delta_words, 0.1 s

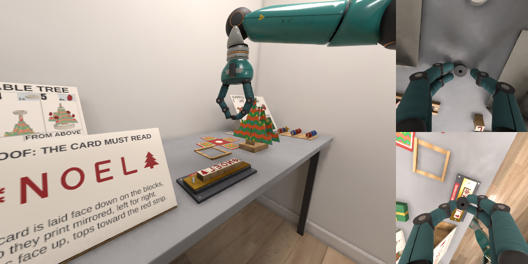R 110 30 405, 0 100 1, 85 1 -52, 17, tips 0 -18 146, 12 17 146, -12 16 146. L -757 184 105, 0 100 0, 62 0 79, 31, tips 0 24 146, 12 -23 147, -12 -24 146. Base. Camera 206, 0 21 98, 100 0 0

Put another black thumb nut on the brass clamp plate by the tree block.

R up 1 close 15t500508498i500495499m500492497 L down 4 tipaway 0 close 11t500496500i500504500m500506500 B500500500
